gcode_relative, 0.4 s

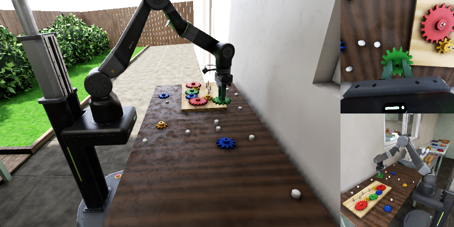R 632 80 103, -1 0 -100, -13 99 0, 26. Base. Camera 441 -816 490, -8 89 -46, 100 4 -8

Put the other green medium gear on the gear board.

G91 G1 X-13.9 Y97.9 Z-0.4 A-0.1 B0.1 C4.5 S0.1
